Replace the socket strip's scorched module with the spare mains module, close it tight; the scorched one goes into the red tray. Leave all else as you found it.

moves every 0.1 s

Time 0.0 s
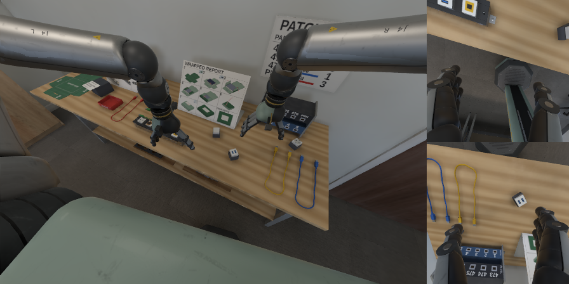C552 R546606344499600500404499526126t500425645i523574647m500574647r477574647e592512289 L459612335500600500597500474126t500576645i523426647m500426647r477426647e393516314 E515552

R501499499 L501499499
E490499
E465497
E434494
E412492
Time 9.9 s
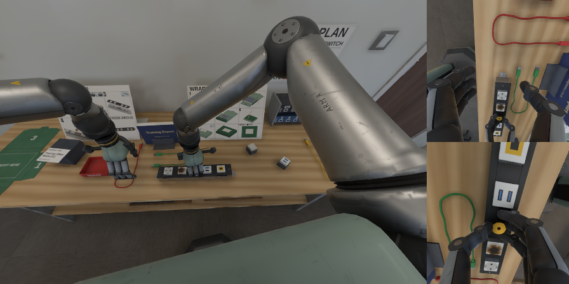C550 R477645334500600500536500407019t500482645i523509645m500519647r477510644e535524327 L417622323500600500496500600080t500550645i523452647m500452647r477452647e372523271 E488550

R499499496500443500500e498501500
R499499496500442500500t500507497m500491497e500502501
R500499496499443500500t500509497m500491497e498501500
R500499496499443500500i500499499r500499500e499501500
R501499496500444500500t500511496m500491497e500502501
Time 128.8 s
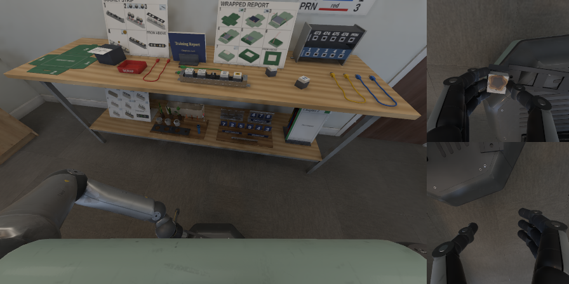C552 R575701238500600500527500596073t500454645i523545646m500545647r477545647e637580248 L451720269500600499598500480029t500523644i523478646m500476646r477481646e391602290 E500552

L516501495t500486495i500510497m500513496
L515501495
L516501496
L516501496
L515501495
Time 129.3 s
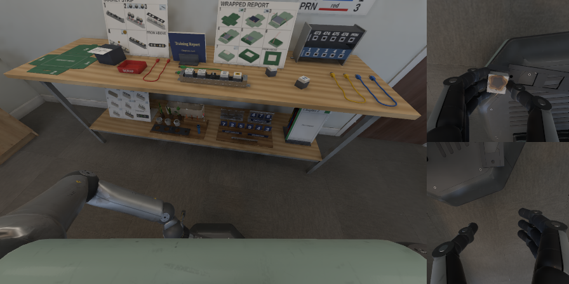C552 R575701238500600500527500596073t500454645i523545646m500545647r477545647e637580248 L458720267500600499598500480029t500523644i523477646m500476646r477481646e397606291 E500552

L514500495
L515501495
L515501496
L515501496
L514501496500500500500
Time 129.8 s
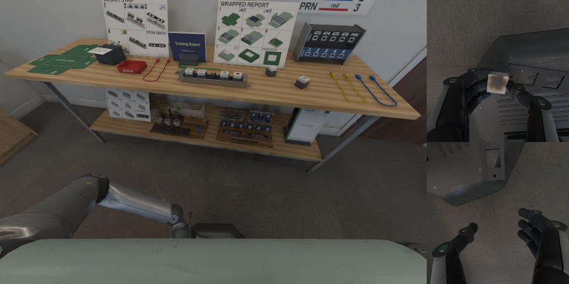C552 R575701238500600500527500596073t500454645i523545646m500545647r477545647e637580248 L466720265500600499598499480029t500523644i523477646m500476646r477481646e403610291 E500552

L516501495
L516501495
L515500496
L514501495
L514501495
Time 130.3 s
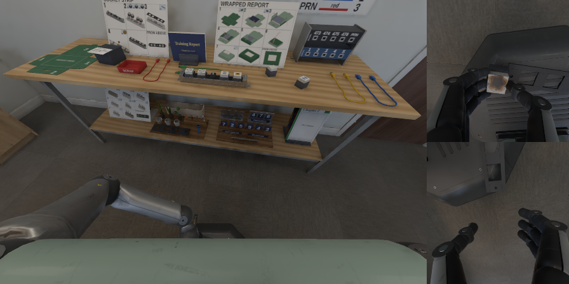C552 R575701238500600500527500596073t500454645i523545646m500545647r477545647e637580248 L474720263500600499598500480029t500523644i523477646m500476646r477481646e410614291 E500552

L513500496
L510501497
L505500498
L504501499
hold
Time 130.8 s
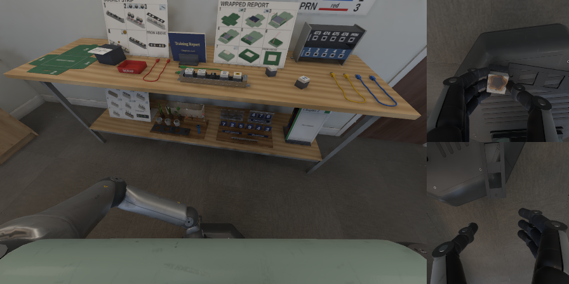C552 R575701238500600500527500596073t500454645i523545646m500545647r477545647e637580248 L479720262500600499598500480029t500523644i523477646m500476646r477481646e413616290 E500552

hold
L506501495500499499500
L511501491500497499500
L513501489500497499500
L511501490500497499500
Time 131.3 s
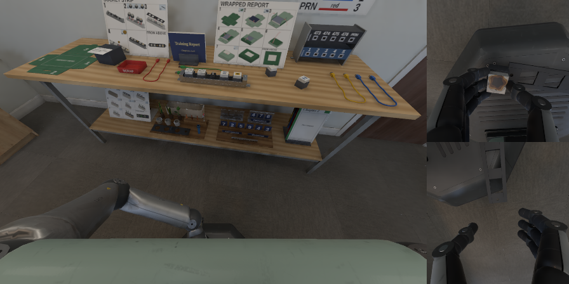C552 R575701238500600500527500596073t500454645i523545646m500545647r477545647e637580248 L482720259500600499599500483029t500523644i523477646m500475646r477481646e416618289 E500552

L511501489500497499500
L511501489500496499500
L511501490500496499500
L512501489500497499500
L512501490500497500500
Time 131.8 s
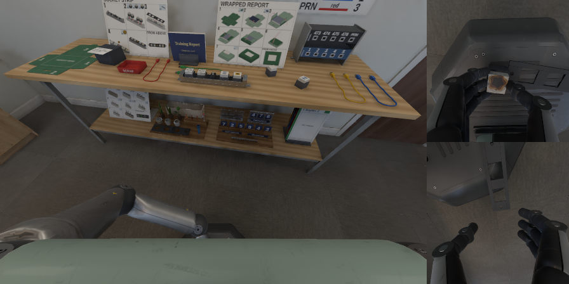C552 R575701238500600500527500596073t500454645i523545646m500545647r477545647e637580248 L488720254501600499599499489029t500523644i523477646m500476646r477481646e421622285 E500552

L512501490500497500500
L511501490500497499500
L512501490500497499500
L512501490500496499500
L512501491500496499500
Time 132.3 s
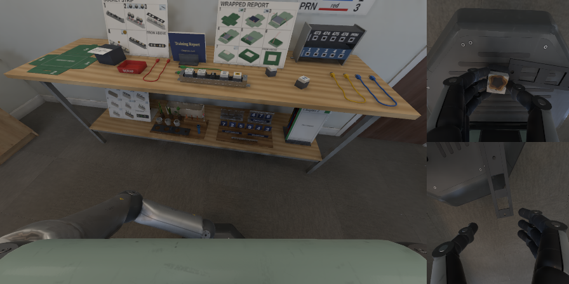C552 R575701238500600500527500596073t500454645i523545646m500545647r477545647e637580248 L494720249501600499600499495029t500523644i523477646m500476646r477481646e426626281 E500552

L512501490500497499500
L512501491500497500500
L512501492500497500500
L513501491500497499500
L512501491500497499500
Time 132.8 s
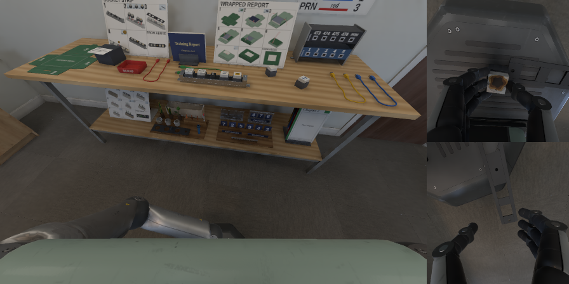C552 R575701238500600500527500596073t500454645i523545646m500545647r477545647e637580248 L500720245501600499600499499029t500523644i523477646m500476646r477482646e432629277 E500552

L511501492500497500500
L508501495
L503501498500499499500
hold
hold
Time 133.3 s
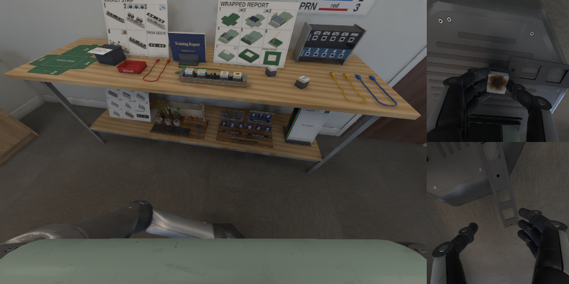C552 R575701238500600500527500596073t500454645i523545646m500545647r477545647e637580248 L504720243501600499600499503029t500523644i523477646m500476646r477481646e435630275 E500552

R499505502500498500500t500502500i500498500m500499500r500499500 L503501499
R498511504500496500500t500503500 L506501499
R497518507500494500500t500511499i500494500m500495500r500495500 L508501499
R496523508501493500500t500501500i500499500m500498500r500498500 L507501500
R496525509501492500500 L508501500
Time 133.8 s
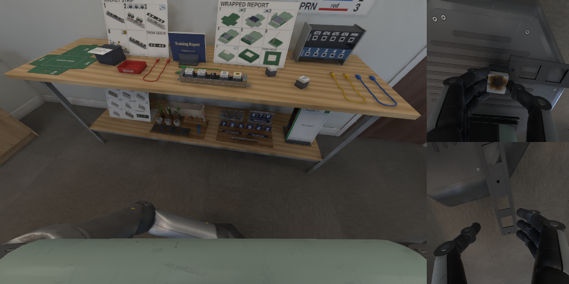C552 R573709241500600501519499598065t500460645i523541646m500542647r477542647e634586252 L507720242501600499600499503029t500523644i523477646m500475646r477481646e437630274 E500552

R496525508500492500500 L508501500
R496524508500492500500 L506501500
R497522508501493500500 L504501501
R497516506501494500500e491511510
R498509503
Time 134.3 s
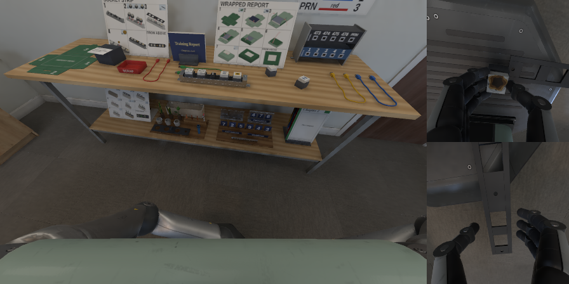C552 R572721245500600501507499600068t500456645i523542646m500542647r477542647e628595257 L509720242501600499600499503029t500523644i523477646m500475646r477481646e440630274 E500552

R499504502500499500500
hold
hold
hold
R501502499 L499499500
R502505499501499500500 L497496500501500500500
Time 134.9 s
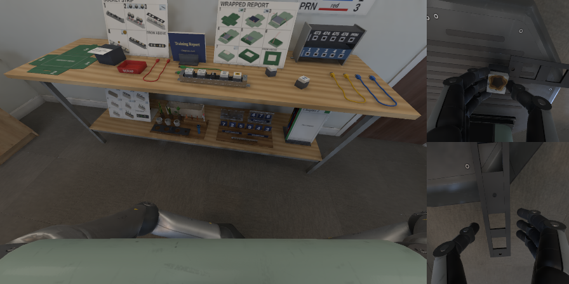C552 R572723246500600501505499600068t500456645i523542646m500542647r477542647e628596258 L509720242501600499600499503029t500523644i523477646m500476646r477481646e440631274 E500552

R503508499 L493486501
R503511499 L490476500501499500500m500514496r500499500
R501510499 L487473502e488505489
R500507499 L488474505501499500500e498498506
R500506500 L486474508501498500500e514479542
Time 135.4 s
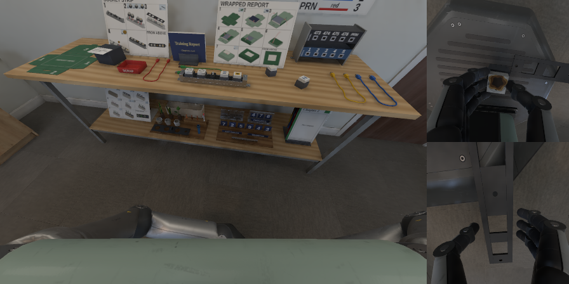C552 R573728246500600502504498600068t500456645i523542646m500542647r477542647e626598258 L504708243501600500600499504029t500523644i523477646m500476646r477481646e436631273 E500552

R500505500 L474476518500496501500e509464563
R500504500 L459478529500493502500e490456564
L452480533500491501500e477450558
L453480533499491500500e472445550
L452480534499491501500e460451536
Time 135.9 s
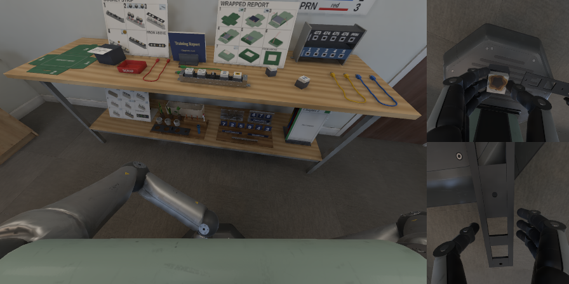C552 R573729246500600502504498600068t500456645i523542646m500542647r477542647e625599258 L485697257501600501599499517029t500523644i523477646m500476646r477481646e430608303 E500552

L452480534499491501500e446459518
L454481532499492500500e435468501
L454480533500492500500e432468491
L454480534500491500500e435465486
L453480535500491500500e438461481
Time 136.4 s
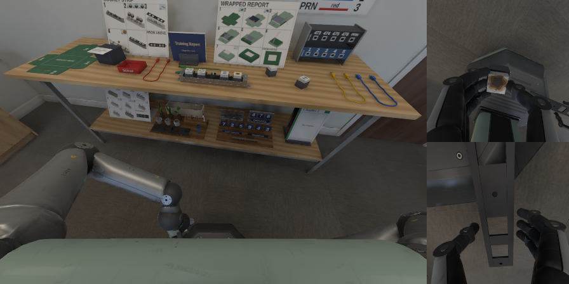C552 R573729246500600502504498600068t500456645i523542646m500542647r477542647e625599258 L460686276500600500594500533029t500523644i523477646m500476646r477481646e396588305 E500552

L454481533500491500500e444462476
L455481532500492500500
L459482530500492500500
L464484527501493500500
L474489518500495500500
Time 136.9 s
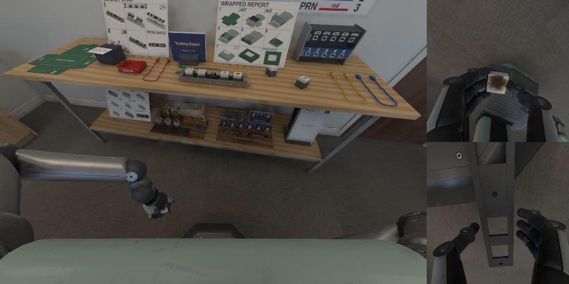C552 R574729246500600502504498600068t500456645i523542646m500542647r477542647e625599258 L438676293501600500588499547029t500523644i523477646m500476646r477481646e372570290 E500552

L484493510500497500500
L492496506
hold
hold
hold
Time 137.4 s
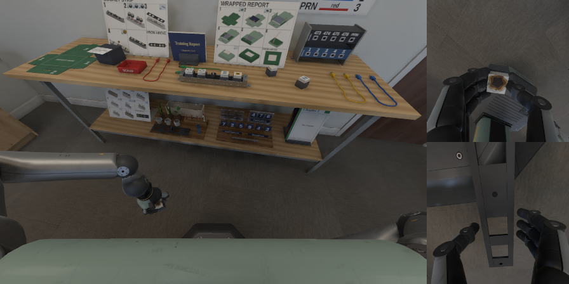C552 R574729246500600502504498600068t500456645i523542646m500542647r477542647e625599258 L434675296501600500587499549029t500523644i523477646m500476646r477481646e368568287 E500552

Rt500503500i500497500m500497500r500497500
R500500500t500505500i500495500m500495500r500495500
Ri500495500
Rt500505500i500495500m500495500r500495500
Rt500505500i500495500m500495500r500495500
Rt500501500i500499500m500499500r500499500
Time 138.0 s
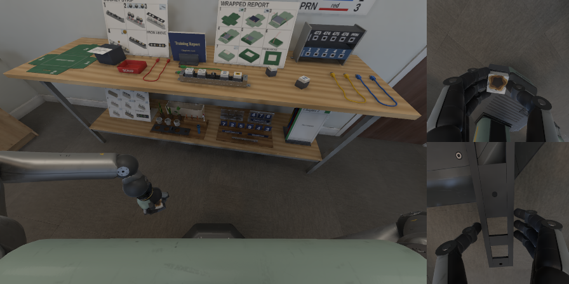C552 R574730246500600502504498600058t500461645i523537646m500537647r477537647e625599258 L434675296501600500587499549029t500523644i523477646m500476646r477481646e369568287 E500552

Rt500511498i500495499m500495499r500495499
Rt500525494i500488498m500488498r500488498
Rt500536487i500481496m500481495r500481495
Rt500531490i500483497m500483496r500483496
Rt500528492m500483497
Rt500524494i500485498m500485498r500485498
Rt500521495i500487498m500487498r500487498
Rt500519495i500488498m500488498r500488498
Rt500518496i500489498m500489498r500489498
Rt500517496i500490498m500490498
R500500499t500516497i500490499r500490499
hold
Ri500491499
